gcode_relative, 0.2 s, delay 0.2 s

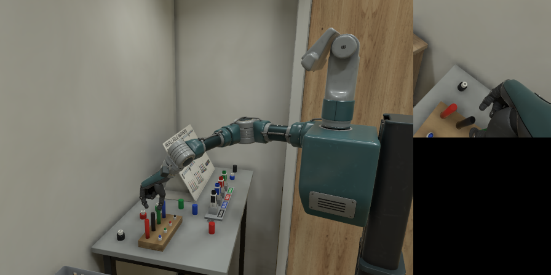R 599 93 123, -1 0 -100, 97 25 -1, 19, tips 15 23 124, 15 71 126, 6 43 74, -10 40 66, -22 39 60. Base. Camera 1 799 617, 46 -85 -26, -88 -48 1

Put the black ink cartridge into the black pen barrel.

G91 G1 X-0.1 Y0.4 Z-13.7 A0.0 B0.0 C0.0 S14.7
